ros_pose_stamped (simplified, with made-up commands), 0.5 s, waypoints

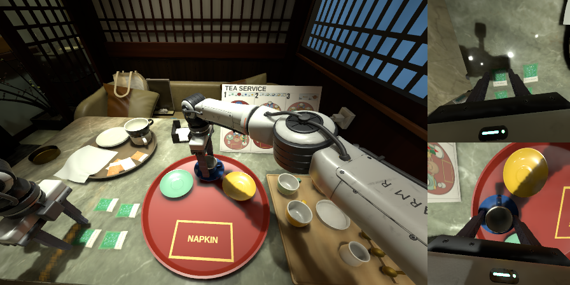R 561 12 42, -3 -13 -99, -98 21 0, 82. L 324 392 34, 1 0 -100, 100 -7 1, 55. Base. Camera 154 -2 515, 75 -1 -66, -2 -100 0
right_pose: {position: {x: 0.5609, y: 0.0117, z: 0.0415}, orientation: {x: 0.626, y: -0.777, z: 0.042, w: 0.054}}
right_gripper: {position: 0.0817}
left_pose: {position: {x: 0.3240, y: 0.3919, z: 0.0337}, orientation: {x: 0.732, y: 0.682, z: 0.001, w: 0.003}}
left_gripper: {position: 0.0548}
base: {forward: 0.0000, left: 0.0000, turn_left: 0.000}

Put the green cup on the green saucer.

right_pose: {position: {x: 0.5541, y: -0.0103, z: 0.0864}, orientation: {x: 0.632, y: -0.773, z: 0.037, w: 0.048}}
right_gripper: {position: 0.0907}
left_pose: {position: {x: 0.3239, y: 0.3916, z: 0.0339}, orientation: {x: 0.731, y: 0.682, z: 0.001, w: 0.002}}
base: {forward: 0.0000, left: -0.0001, turn_left: 0.000}
